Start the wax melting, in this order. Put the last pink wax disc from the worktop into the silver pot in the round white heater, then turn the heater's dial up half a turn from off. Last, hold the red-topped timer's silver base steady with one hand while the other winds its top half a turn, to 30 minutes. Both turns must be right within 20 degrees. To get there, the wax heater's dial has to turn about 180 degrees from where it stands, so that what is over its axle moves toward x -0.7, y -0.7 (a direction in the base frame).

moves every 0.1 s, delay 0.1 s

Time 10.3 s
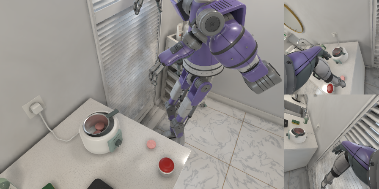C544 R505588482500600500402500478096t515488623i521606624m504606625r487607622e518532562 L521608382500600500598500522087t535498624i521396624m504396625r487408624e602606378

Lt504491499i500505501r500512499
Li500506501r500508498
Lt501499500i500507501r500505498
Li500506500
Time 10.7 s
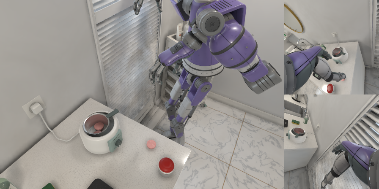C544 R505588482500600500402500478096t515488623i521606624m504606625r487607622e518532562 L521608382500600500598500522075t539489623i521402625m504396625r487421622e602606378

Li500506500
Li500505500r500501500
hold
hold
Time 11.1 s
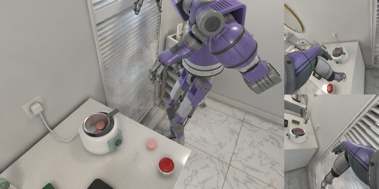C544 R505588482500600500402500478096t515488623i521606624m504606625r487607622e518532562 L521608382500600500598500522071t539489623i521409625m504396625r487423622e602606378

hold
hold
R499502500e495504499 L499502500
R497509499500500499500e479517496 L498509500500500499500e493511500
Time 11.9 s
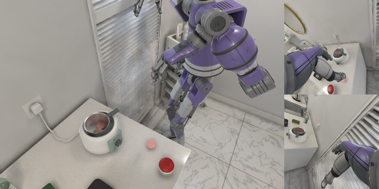C544 R505589482500600500402500478096t515488623i521606624m504606625r487607622e513536561 L522608382497600500597503522071t539489623i521409626m504396625r487423622e601610378

R498501501
L498499500
hold
L499500501
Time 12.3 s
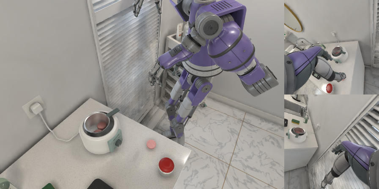C544 R505590482500600500402500478096t515488623i521606624m504606625r487607622e513536562 L521611382501600500597499522071t539489623i521409626m504396625r487423622e601609378

hold
hold
hold
hold
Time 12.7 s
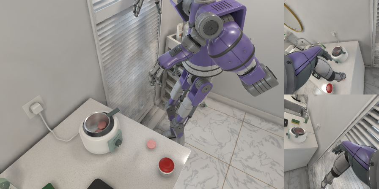C544 R505590482500600500402500478096t515488623i521606624m504606625r487607622e513536562 L521611382501600500597499522071t539489623i521409626m504396625r487423622e601609378

hold
hold
hold
hold
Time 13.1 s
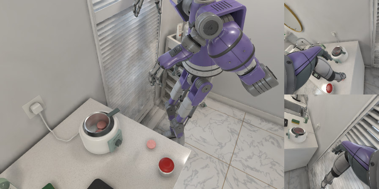C544 R505590482500600500402500478096t515488623i521606624m504606625r487607622e513536562 L521611382501600500597499522071t539489623i521409626m504396625r487423622e601609378

hold
hold
hold
hold
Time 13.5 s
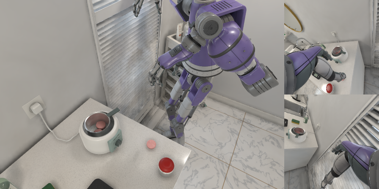C544 R505590482500600500402500478096t515488623i521606624m504606625r487607622e513536562 L521611382501600500597499522071t539489623i521409626m504396625r487423622e601609378

hold
hold
hold
hold
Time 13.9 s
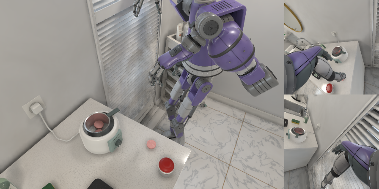C544 R505590482500600500402500478096t515488623i521606624m504606625r487607622e513536562 L521611382501600500597499522071t539489623i521409626m504396625r487423622e601609378

hold
hold
hold
R499500501
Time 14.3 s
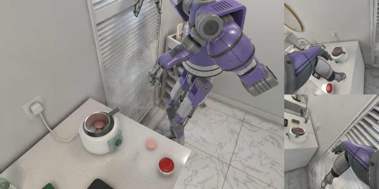C544 R505590482500600500402500478096t515488623i521606624m504606625r487607622e513536562 L521611382501600500597499522071t539489623i521409626m504396625r487423622e601609378

hold
hold
hold
hold
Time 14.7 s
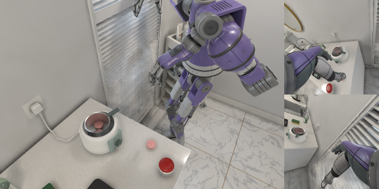C544 R505590482500600500402500478096t515488623i521606624m504606625r487607622e513536562 L521611382501600500597499522071t539489623i521409626m504396625r487423622e601609378

hold
hold
hold
hold
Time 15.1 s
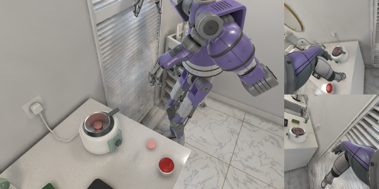C544 R505590482500600500402500478096t515488623i521606624m504606625r487607622e513536562 L521611382501600500597499522071t539489623i521409626m504396625r487423622e601609378

hold
hold
hold
hold
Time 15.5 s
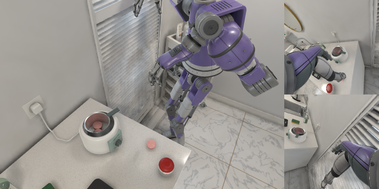C544 R505590482500600500402500478096t515488623i521606624m504606625r487607622e513536562 L521611382501600500597499522071t539489623i521409626m504396625r487423622e601609378

hold
hold
hold
hold
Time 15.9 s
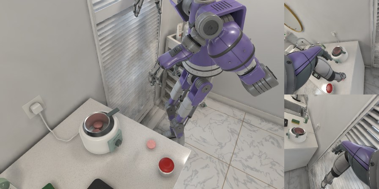C544 R505590482500600500402500478096t515488623i521606624m504606625r487607622e513536562 L521611382501600500597499522071t539489623i521409626m504396625r487423622e601609378

hold
hold
hold
hold
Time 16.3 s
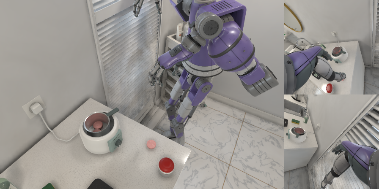C544 R505590482500600500402500478096t515488623i521606624m504606625r487607622e513536562 L521611382501600500597499522071t539489623i521409626m504396625r487423622e601609378

hold
hold
hold
Re509493501
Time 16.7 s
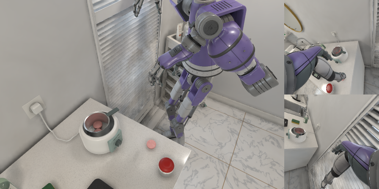C544 R505590482500600500402500478096t515488623i521606624m504606625r487607622e513536562 L521611382501600500597499522071t539489623i521409626m504396625r487423622e601609378

Re518486503
Re525482501
Re526482501
hold
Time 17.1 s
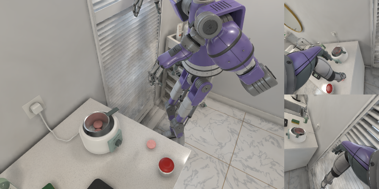C544 R505590482501600500402501478096t515488623i521606624m504606625r487607622e522530562 L520611382501600500597499522071t539489623i521409626m504396625r487423622e601609378

Re508495500
hold
hold
hold
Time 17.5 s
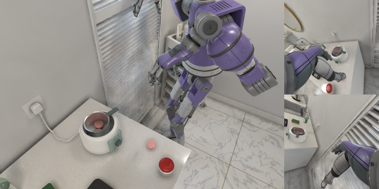C544 R504590482501600500402501478096t515488623i521606624m504606625r487607622e524529562 L520611382501600500597499522071t539489623i521409626m504396625r487423622e601609378

hold
hold
hold
hold
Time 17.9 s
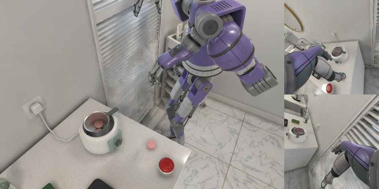C544 R505590482500600500402500478096t515488623i521606624m504606625r487607622e524529562 L520611382501600500597499522071t539489623i521409626m504396625r487423622e601609378

hold
hold
hold
hold
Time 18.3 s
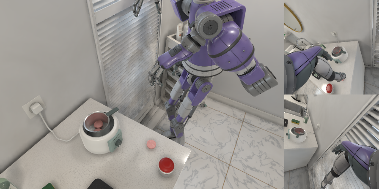C544 R505590482500600500402500478096t515488623i521606624m504606625r487607622e524529562 L520611382501600500597499522071t539489623i521409626m504396625r487423622e601609378

hold
hold
hold
hold
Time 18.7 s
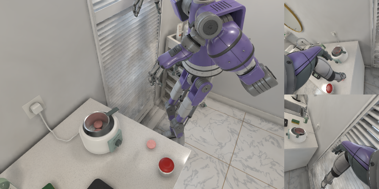C544 R505590482500600500402500478096t515488623i521606624m504606625r487607622e524529562 L520611382501600500597499522071t539489623i521409626m504396625r487423622e601609378

hold
hold
hold
hold
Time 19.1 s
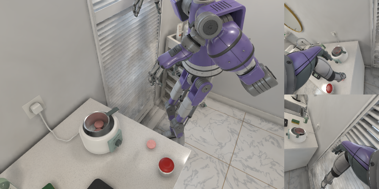C544 R505590482500600500402500478096t515488623i521606624m504606625r487607622e524529562 L520611382501600500597499522071t539489623i521409626m504396625r487423622e601609378

hold
hold
hold
hold
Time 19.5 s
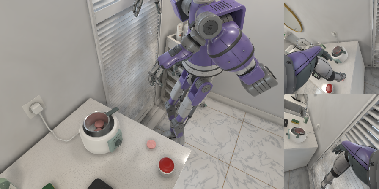C544 R505590482500600500402500478096t515488623i521606624m504606625r487607622e524529562 L520611382501600500597499522071t539489623i521409626m504396625r487423622e601609378

hold
hold
hold
hold
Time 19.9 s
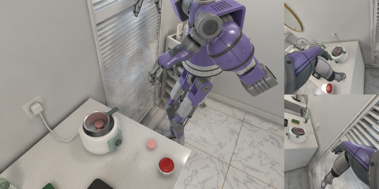C544 R505590482500600500402500478096t515488623i521606624m504606625r487607622e524529562 L520611382501600500597499522071t539489623i521409626m504396625r487423622e601609378

hold
hold
hold
hold
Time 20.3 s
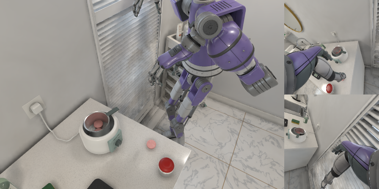C544 R505590482500600500402500478096t515488623i521606624m504606625r487607622e524529562 L520611382501600500597499522071t539489623i521409626m504396625r487423622e601609378

hold
hold
hold
hold
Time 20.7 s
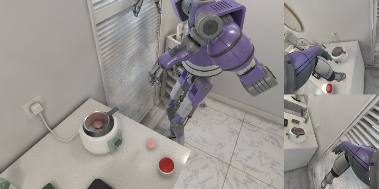C544 R505590482500600500402500478096t515488623i521606624m504606625r487607622e524529562 L520611382501600500597499522071t539489623i521409626m504396625r487423622e601609378

hold
hold
hold
hold
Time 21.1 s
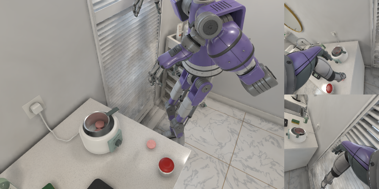C544 R505590482500600500402500478096t515488623i521606624m504606625r487607622e524529562 L520611382501600500597499522071t539489623i521409626m504396625r487423622e601609378

hold
hold
hold
hold
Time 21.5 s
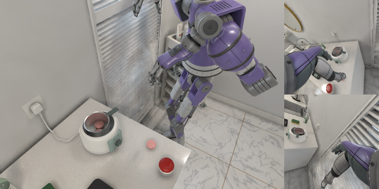C544 R505590482500600500402500478096t515488623i521606624m504606625r487607622e524529562 L520611382501600500597499522071t539489623i521409626m504396625r487423622e601609378

hold
hold
hold
hold
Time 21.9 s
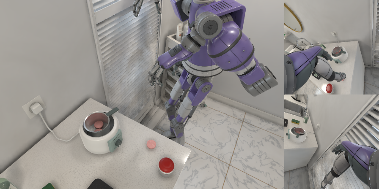C544 R505590482500600500402500478096t515488623i521606624m504606625r487607622e524529562 L520611382501600500597499522071t539489623i521409626m504396625r487423622e601609378

hold
hold
hold
hold
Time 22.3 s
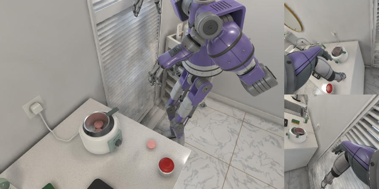C544 R505590482500600500402500478096t515488623i521606624m504606625r487607622e524529562 L520611382501600500597499522071t539489623i521409626m504396625r487423622e601609378

hold
hold
hold
hold
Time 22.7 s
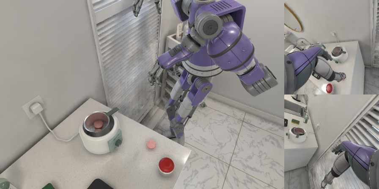C544 R505590482500600500402500478096t515488623i521606624m504606625r487607622e524529562 L520611382501600500597499522071t539489623i521409626m504396625r487423622e601609378

hold
hold
hold
hold
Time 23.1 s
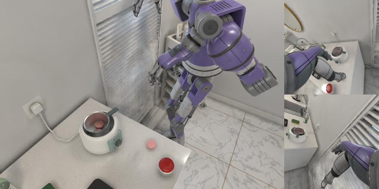C544 R505590482500600500402500478096t515488623i521606624m504606625r487607622e524529562 L520611382501600500597499522071t539489623i521409626m504396625r487423622e601609378

hold
hold
hold
hold
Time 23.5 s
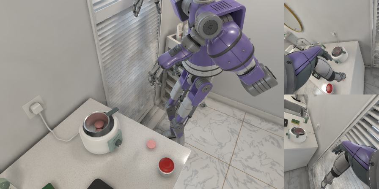C544 R505590482500600500402500478096t515488623i521606624m504606625r487607622e524529562 L520611382501600500597499522071t539489623i521409626m504396625r487423622e601609378

hold
hold
hold
hold
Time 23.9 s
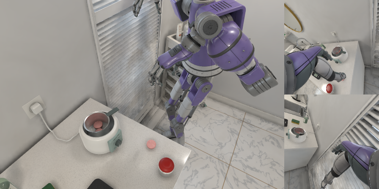C544 R505590482500600500402500478096t515488623i521606624m504606625r487607622e524529562 L520611382501600500597499522071t539489623i521409626m504396625r487423622e601609378

hold
hold
hold
hold
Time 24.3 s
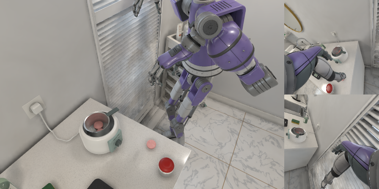C544 R505590482500600500402500478096t515488623i521606624m504606625r487607622e524529562 L520611382501600500597499522071t539489623i521409626m504396625r487423622e601609378

hold
hold
hold
hold
